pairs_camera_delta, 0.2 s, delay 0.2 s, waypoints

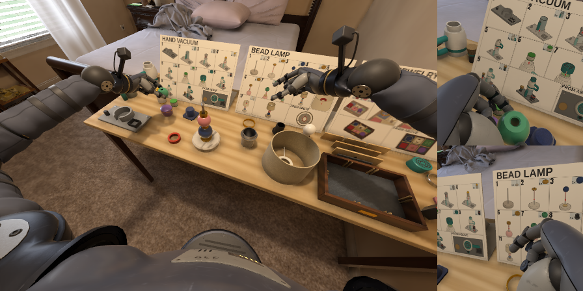R 186 -180 472, -73 21 65, 30 -76 58, 43, tips 15 7 125, 15 87 126, 6 44 74, -10 40 66, -21 39 59. L -233 -222 604, 66 27 70, 31 76 -58, 24, tips 14 -19 124, 15 -72 125, 6 -45 63, -10 -42 56, -22 -42 51. Base. Camera 507, 0 -61 -79

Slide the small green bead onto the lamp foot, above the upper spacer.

R: position x=+0 y=+0 z=+0 rotation rx=+0.0 ry=+0.5 rz=+0.5 grip=-1 thumb thumb_x=+0 thumb_y=+0 thumb_z=+0 index index_x=+0 index_y=+0 index_z=+0 middle middle_x=+0 middle_y=+0 middle_z=-1 ring ring_x=+0 ring_y=+0 ring_z=+0 little little_x=+0 little_y=+0 little_z=+0 | L: position x=+73 y=+19 z=-62 rotation rx=+0.0 ry=+2.7 rz=+3.6 grip=-15 thumb thumb_x=+1 thumb_y=-11 thumb_z=-2 index index_x=+1 index_y=+10 index_z=-2 middle middle_x=+0 middle_y=+0 middle_z=+0 ring ring_x=+0 ring_y=+0 ring_z=+0 little little_x=+0 little_y=+0 little_z=+0 | base forward=-1 left=+0 turn_left=+0.0
